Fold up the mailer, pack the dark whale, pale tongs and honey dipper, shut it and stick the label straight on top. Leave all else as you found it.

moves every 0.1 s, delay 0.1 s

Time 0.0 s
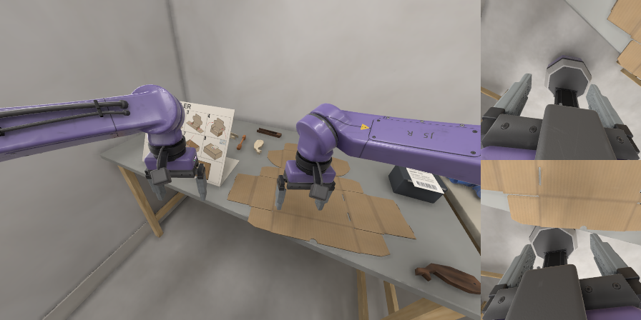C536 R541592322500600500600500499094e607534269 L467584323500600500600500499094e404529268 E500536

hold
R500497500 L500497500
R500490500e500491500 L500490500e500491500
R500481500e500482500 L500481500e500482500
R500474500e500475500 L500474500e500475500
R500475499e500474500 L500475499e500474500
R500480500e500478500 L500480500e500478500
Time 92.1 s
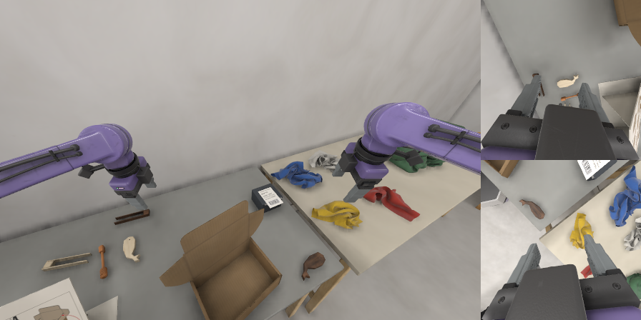C536 R577590337500598520501480598075e624547257 L432602338499598518499518402065e381553263 E500536

hold
hold
L501500500
hold
hold
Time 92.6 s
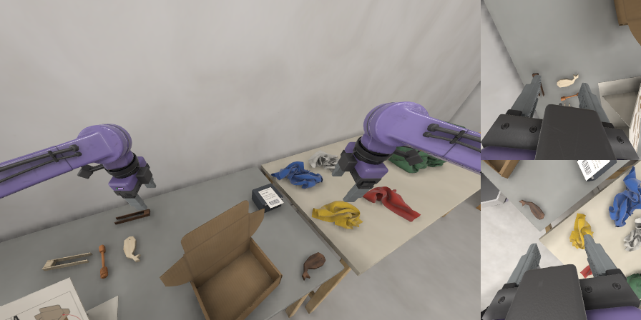C536 R576589337500598520501480598075e624547258 L431602338499598518499518402065e381553262 E500536

hold
E501505
E505524
E510549
E514566
E513563
hold
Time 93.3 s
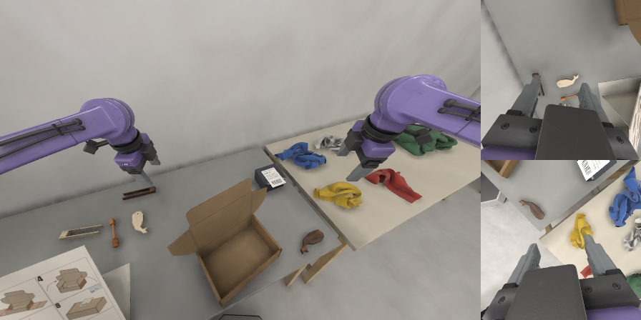C545 R580586336501598520504480598075e625544255 L435599342500598518496518402065e382550267 E502545

hold
hold
hold
hold
hold
hold
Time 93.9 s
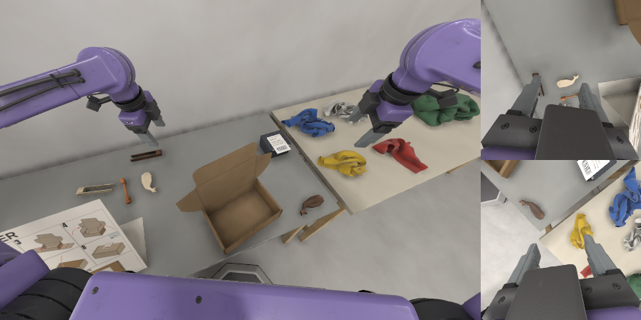C553 R583583335501598520507480598075e626541253 L438596345501598518493518402065e383547273 E504553

R500524495498496500500 L477511500499499500500
R500548491496492499500 L454521500498498500500
R500568487494488499500 L435530500497497500500
R499569486494487499500 L432530499497497500500
R500569486494486499500e510528503 L432530498497497500500
R501569486494486499500 L433529496497497500500
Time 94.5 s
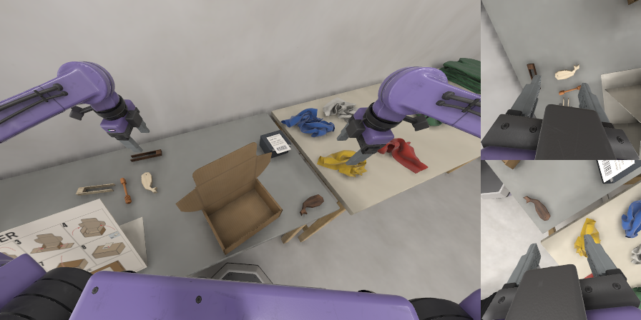C553 R583603331500599514495486599075e629548253 L420604346501599515496515401065e376556266 E504553

R501569487494486499500 L433529495497497500500
R500569488494487500500 L433530494497497501500
R499569490495489500500 L432531494497497501500
R500569492495490499500e498517516 L433532493497496501500
R501569493496491499500e496519519 L434532493497496500500
